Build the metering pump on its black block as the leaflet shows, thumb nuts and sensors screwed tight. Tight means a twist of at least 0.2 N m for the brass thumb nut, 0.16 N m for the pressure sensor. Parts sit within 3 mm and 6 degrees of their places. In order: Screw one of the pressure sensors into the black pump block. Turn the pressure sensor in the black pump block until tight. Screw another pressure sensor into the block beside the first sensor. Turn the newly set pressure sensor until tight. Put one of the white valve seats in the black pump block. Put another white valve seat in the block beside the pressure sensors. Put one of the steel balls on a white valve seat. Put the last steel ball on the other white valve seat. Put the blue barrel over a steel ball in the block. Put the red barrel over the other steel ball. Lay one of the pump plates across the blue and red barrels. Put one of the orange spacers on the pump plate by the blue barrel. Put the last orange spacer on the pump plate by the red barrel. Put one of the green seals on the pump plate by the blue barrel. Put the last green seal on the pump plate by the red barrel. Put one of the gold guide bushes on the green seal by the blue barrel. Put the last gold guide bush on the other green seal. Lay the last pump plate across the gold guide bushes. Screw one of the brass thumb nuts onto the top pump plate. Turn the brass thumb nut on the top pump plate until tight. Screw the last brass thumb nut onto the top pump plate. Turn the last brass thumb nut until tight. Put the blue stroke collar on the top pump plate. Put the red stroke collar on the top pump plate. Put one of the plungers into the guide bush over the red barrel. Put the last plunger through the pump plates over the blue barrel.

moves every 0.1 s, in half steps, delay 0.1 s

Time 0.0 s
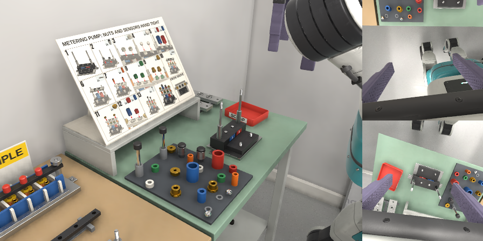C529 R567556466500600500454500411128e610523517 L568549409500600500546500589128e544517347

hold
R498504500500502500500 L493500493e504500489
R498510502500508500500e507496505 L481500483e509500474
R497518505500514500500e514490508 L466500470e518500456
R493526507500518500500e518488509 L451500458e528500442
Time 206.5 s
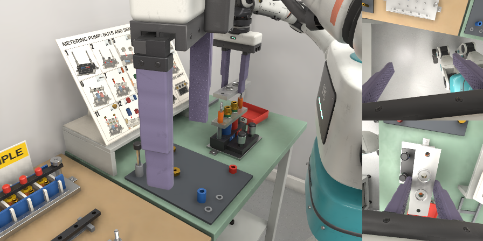C529 R539592472500600500420500560046e599545512 L500549325500600500530500595128e538517270

hold
R500506500
R500512500
R500516500
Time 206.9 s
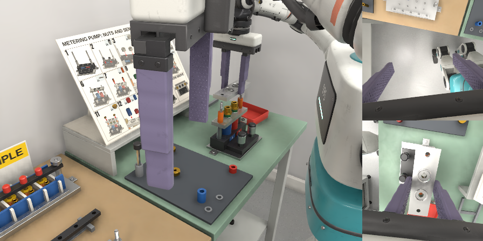C529 R539593472500600500420500560046e599546513 L500549325500600500530500595128e538517270

R500516500
R500514500
R500514500
R500516500
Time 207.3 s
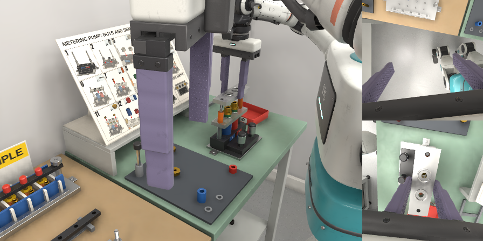C529 R539598472500600500420500560046e599547513 L500549325500600500530500595128e538517270

R500516500
R500514498
R500514498
R500516500
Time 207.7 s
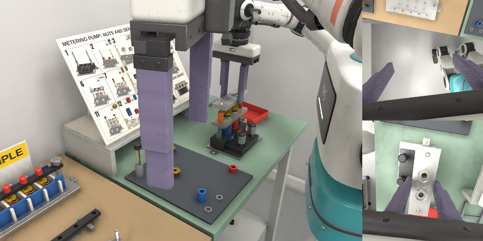C529 R539601472500600500420500560046e600549513 L500549325500600500530500595128e538517270

R500514502
R500510500
R500508500
hold
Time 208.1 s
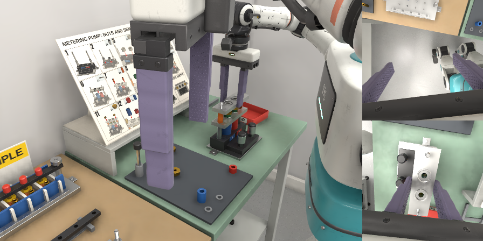C529 R539604472500600500420499560046e600550513 L500549325500600500530500595128e538517270

hold
hold
R500504500500500500514
R500504500500500500512
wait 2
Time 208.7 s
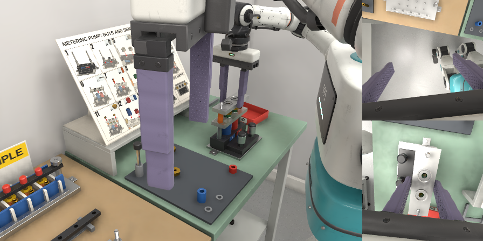C529 R539604472500600500420500560057e600550513 L500549325500600500530500595128e538517270

hold
hold
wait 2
R500484500
R498466498500498500500e495484497
